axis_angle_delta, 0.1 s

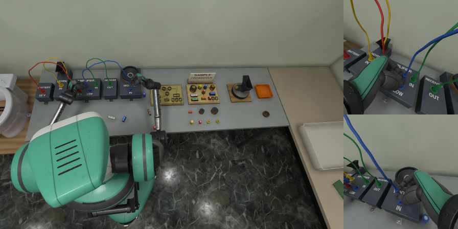R 604 -130 938, 1 73 -68, 100 1 2, 1, tips 16 35 124, 17 56 126, 7 45 62, -10 43 56, -22 42 51. L 600 170 934, 46 -54 -70, -76 -65 1, 0, tips 15 -35 124, 17 -55 126, 6 -45 63, -10 -43 56, -22 -41 51. Base. Camera -136 -226 2003, 41 -14 -90, -11 -99 10

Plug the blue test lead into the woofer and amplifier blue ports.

right position: 0.0 0.0 0.0; gripper: 0.0; thumb: 0.3 1.7 -0.6; index: 0.2 -1.6 -0.7; middle: 0.0 0.0 0.0; ring: 0.0 -0.1 0.1; little: 0.0 0.0 0.0
left position: 0.0 0.1 0.0; gripper: 0.0; thumb: 0.2 -1.7 -0.6; index: 0.2 1.8 -0.8; middle: 0.0 0.0 0.0; ring: 0.0 0.0 0.0; little: 0.0 0.0 0.0
base: 0.0 0.0 0.0
